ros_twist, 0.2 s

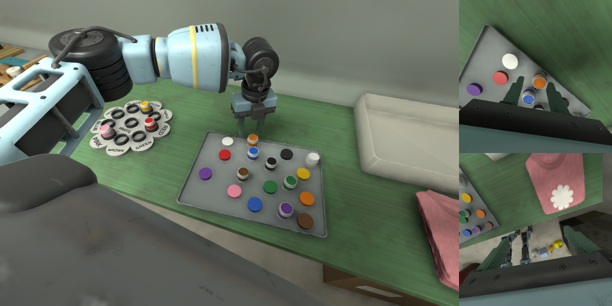R 394 -303 1083, 0 0 -100, 0 -100 0, 110. L 568 145 920, 0 1 -100, 63 -78 -1, 47. Base. Head 25 52. Camera 178 31 1314, 56 26 -78, 42 -91 0

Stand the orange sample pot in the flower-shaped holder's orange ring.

right_twist: {linear: {x: 0.000, y: 0.000, z: 0.000}, angular: {x: 0.00, y: 0.00, z: 0.00}}
right_gripper: {position: 0.110}
left_twist: {linear: {x: 0.003, y: -0.048, z: -0.021}, angular: {x: -0.03, y: -0.01, z: 0.03}}
left_gripper: {position: 0.047}
cmd_vel: {linear: {x: 0.000, y: 0.000}, angular: {z: 0.00}}
head: {pan: 0.00, tilt: 0.00}
